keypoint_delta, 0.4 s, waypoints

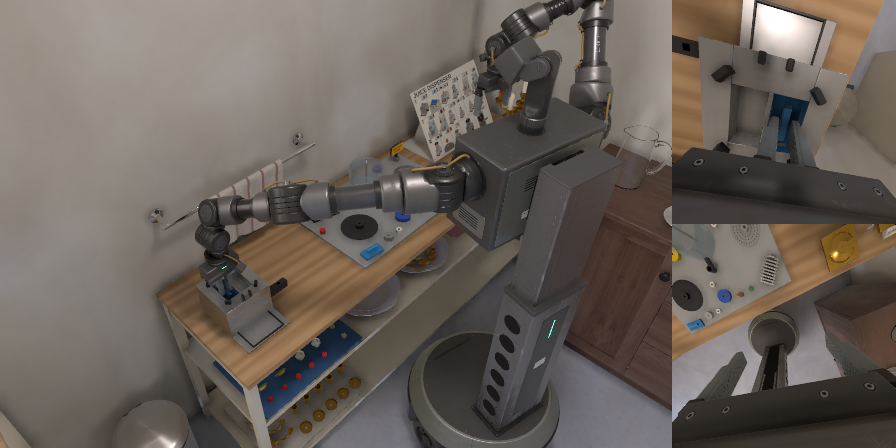R 465 916 1580, 0 100 0, 85 0 52, 110. L -377 1232 1113, 0 100 0, -71 0 -70, 16. Base. Camera 2094, -2 66 75, 100 4 0

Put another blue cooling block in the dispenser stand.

R501500500 L544451523487500499511500502
